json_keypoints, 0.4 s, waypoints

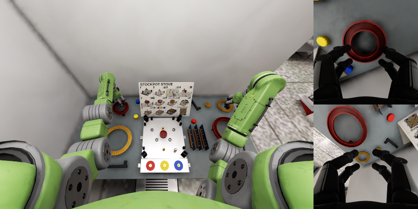R 456 -449 309, 23 -15 -96, 56 83 0, 30, tips 18 -23 146, 18 23 147, -18 23 147, -18 -23 147. L 632 316 112, 0 0 -100, 49 87 0, 65, tips 18 41 146, 18 -40 147, -18 -40 147, -18 40 146. Base. Head 0 55. Camera 105 -1 838, 57 0 -82, 0 -100 0
{"right": {"points": [429.0, -430.4, 423.9, 442.7, -469.4, 308.5, 470.3, -428.0, 308.5], "thumb": [18.4, -23.1, 146.4], "index": [18.4, 22.6, 146.8], "middle": [-18.4, 22.6, 146.8], "ring": [-18.4, -22.9, 146.5]}, "left": {"points": [632.4, 316.3, 232.1, 653.4, 353.1, 112.1, 611.6, 279.6, 112.1], "thumb": [18.2, 40.6, 146.4], "index": [18.4, -39.9, 146.6], "middle": [-18.4, -40.0, 146.5], "ring": [-18.4, 40.1, 146.5]}, "base": [0.0, 0.0, 0.000], "head": [0.001, 0.960]}

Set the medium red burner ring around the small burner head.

{"right": {"points": [430.4, -429.5, 423.8, 444.1, -468.7, 308.5, 471.9, -427.1, 308.5], "thumb": [18.4, -23.1, 147.0], "index": [18.4, 22.9, 146.9], "middle": [-18.4, 22.9, 146.9], "ring": [-18.4, -23.0, 146.9]}, "left": {"points": [633.8, 319.5, 230.3, 667.6, 378.8, 110.3, 600.2, 260.0, 110.3], "thumb": [18.2, 68.3, 146.5], "index": [18.4, -68.2, 146.9], "middle": [-18.4, -68.2, 146.8], "ring": [-18.4, 68.4, 146.7]}}
